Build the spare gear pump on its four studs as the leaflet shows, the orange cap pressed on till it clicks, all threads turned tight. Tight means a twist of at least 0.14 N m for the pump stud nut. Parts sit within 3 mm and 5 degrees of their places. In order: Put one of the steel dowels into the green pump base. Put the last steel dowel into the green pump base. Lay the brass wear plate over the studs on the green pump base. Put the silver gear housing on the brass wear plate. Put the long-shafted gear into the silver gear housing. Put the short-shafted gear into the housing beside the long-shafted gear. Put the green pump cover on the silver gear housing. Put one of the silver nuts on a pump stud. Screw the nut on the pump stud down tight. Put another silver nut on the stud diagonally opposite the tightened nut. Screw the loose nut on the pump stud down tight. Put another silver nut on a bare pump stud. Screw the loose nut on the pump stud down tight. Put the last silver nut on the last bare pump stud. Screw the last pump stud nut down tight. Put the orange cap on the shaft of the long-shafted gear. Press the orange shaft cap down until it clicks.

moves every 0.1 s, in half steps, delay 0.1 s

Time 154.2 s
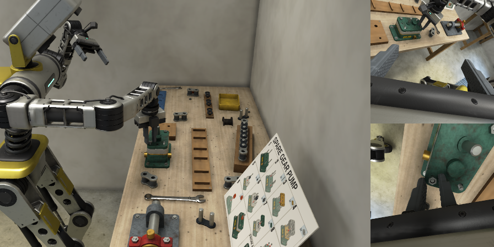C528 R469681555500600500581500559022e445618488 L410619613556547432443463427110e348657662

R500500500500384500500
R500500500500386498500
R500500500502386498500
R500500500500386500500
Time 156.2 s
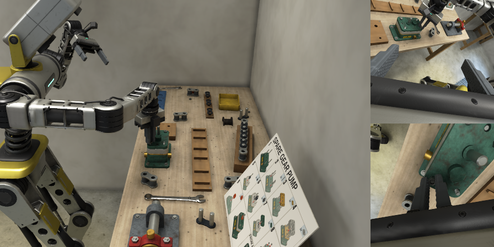C528 R469681555500600501582500557012e445619488 L410619613556547432443463427110e348657662

R500502498498612500500
R500502498498612502500
R500502498498614502500
R500502498500614502500
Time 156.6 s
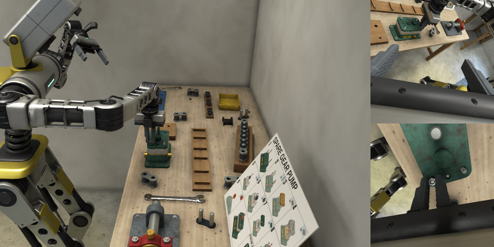C528 R469681555500600500597500476012e445619488 L410619613556547432443463427110e348657662

R500502498500612502500
R498502498498612502500
R498502498498614502500
R498502498498614502500
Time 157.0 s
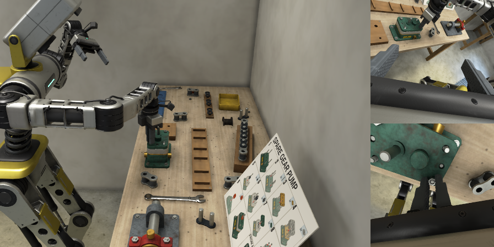C528 R469681555500600501547501412012e445619488 L410619613556547432443463427110e348657662

R498502498498612502500
R498502498498612502500
R498502498500614502500
R498502498500614502500
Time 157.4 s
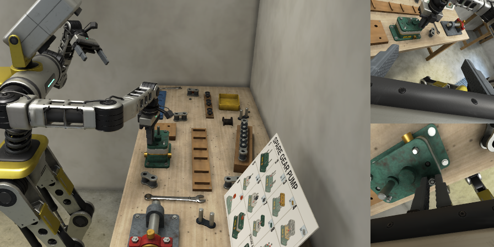C528 R470681555500600501464501407012e445619488 L410619613556547432443463427110e348657662

R498502498498612502500
R498502498498612502500
R498502500498614502500
R500502500498606502500
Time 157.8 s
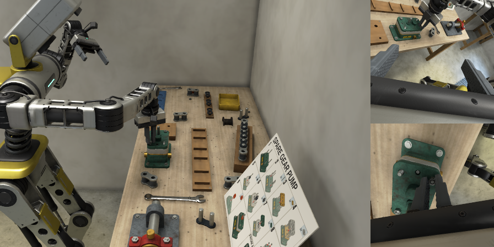C528 R469681555500600501406500465012e445619487 L410619613556547432443463427110e348657662

R500502500500566502500
R500502500500524500500
hold
hold
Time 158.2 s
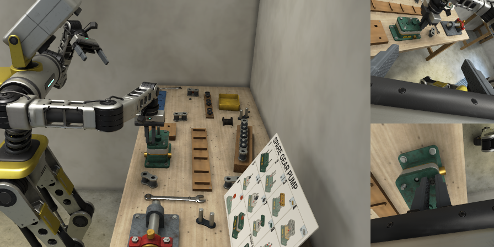C528 R469681555500600500400500505012e445619488 L410619613556547432443463427110e348657662

R500502500500500500510
R500502500500492500500
R500500500500450500500
R500498500500406500500
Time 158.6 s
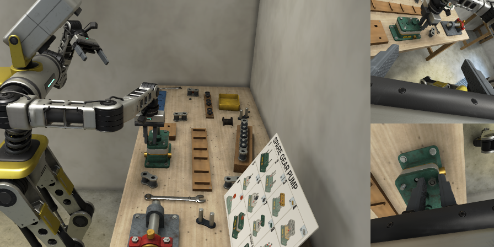C528 R469682555500600500400500498022e445619488 L410619613556547432443463427110e348657662

R500498500500388500500
R500498500502384500500
R500498500502384500500
R500500500500384500500
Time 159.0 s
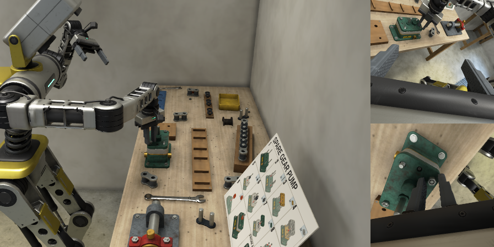C528 R469681555500600501434500425022e445619488 L410619613556547432443463427110e348657662

R500500500500384498500
R500500500500384500500
R500500500500384500500
R500500500502384500500
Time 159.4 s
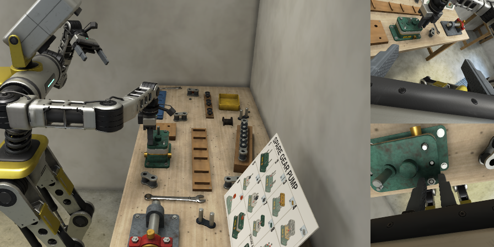C528 R469681555499600500515500401022e445619488 L410619613556547432443463427110e348657662

R500500500502384500500
R500500500500384500500
R500500500500382498500
R500500500502382500500
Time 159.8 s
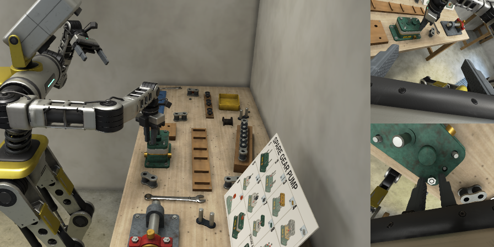C528 R469681555500600500585500448022e445619488 L410619613556547432443463427110e348657662

R500500500502384500500
R500500500500384500500
R500500500500384500500
R500500500500384500500
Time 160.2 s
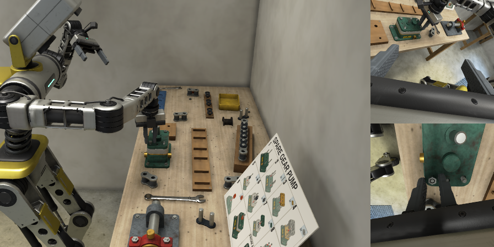C528 R469681555500600500595500532022e445620488 L410619613556547432443463427110e348657662

R500500500502384500500
R500500500502384500500e500492498
R500500500502384500500
R500500500500384498500
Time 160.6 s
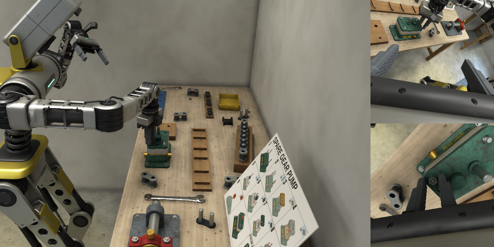C528 R469681555499600500536500593022e445619488 L410619613556547432443463427110e348657662

R500500500500384498500
R500500500500392500500
R500500500500432500500
R500500500500474500478
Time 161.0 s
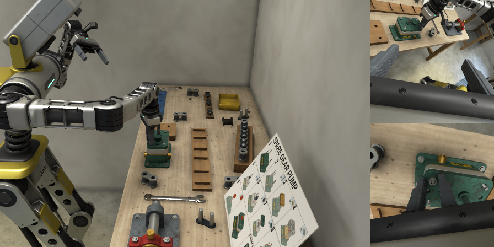C528 R469681555500600500458500591022e445619488 L410619613556547432443463427110e349657662

R500500500500496500500
R500500500500510500500
R502500498500550500500
R502500498500592500500
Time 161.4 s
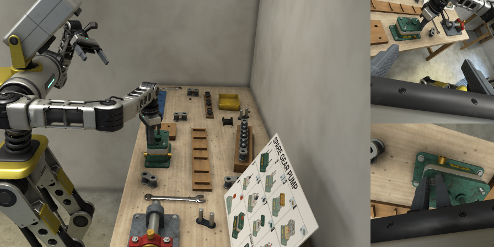C528 R469681555500600500460500592012e445619488 L410619613556547432443463427110e348657662

R502500498500612500500
R502500498500618502500
R502500498498618502500
R502500498498618500500
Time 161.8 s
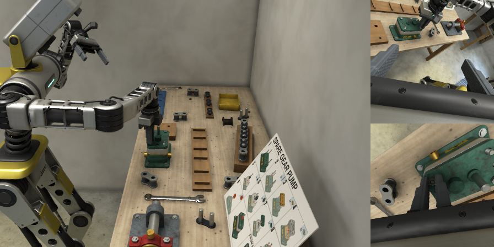C528 R469681555499600501540500592012e445619488 L410619614556547432443463427110e348657662

R502500498498618500500
R500500496498618500500
R500500496498616500500
R500500496498616502500
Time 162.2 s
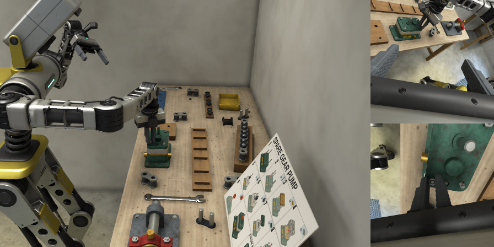C528 R469681556500600501596500528012e445619488 L410619614556547432443463427110e348657662

R500500496498618502500
R500500496498618502500
R498500496498618502500
R498500496498618502500
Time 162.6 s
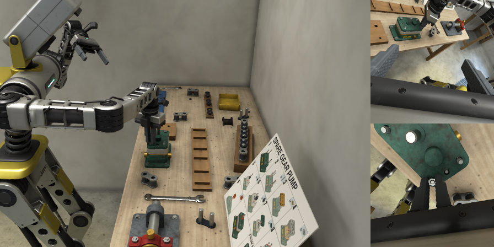C528 R470681556500600501583500445012e445619488 L410619614556547432443463427110e348657662

R498500496498618502500
R498500498498616502500
R498500498498616502500e500494502
R498500498500618502500
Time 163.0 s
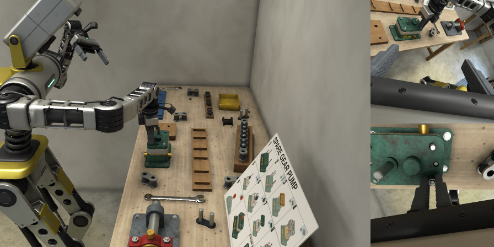C528 R470681555500600500511500401012e445619488 L410619613556547432443463427110e349657662

R498500498500618502500
R498500498500616502500
R498500498500616502500
R498500500500616502500
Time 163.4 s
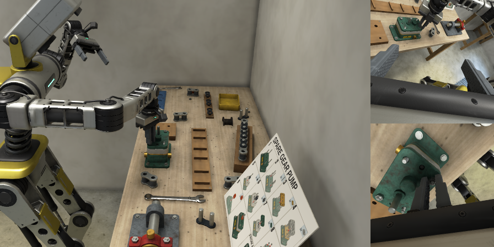C528 R470681555500600501431501428012e445619487 L410619613556547432443463427110e348657662

R498500500500616502500
R498500500500608502500
R500500500500568502500
R500500500500524502500
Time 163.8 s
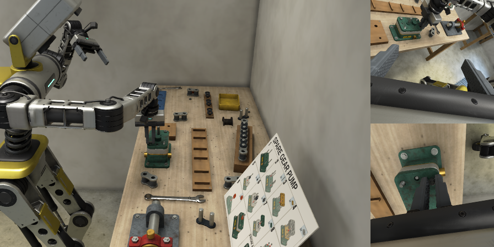C528 R469682555500600501400500500012e445619487 L410619613556547432443463427110e348657662

hold
hold
R500500500500500500510
R500500500500492500500
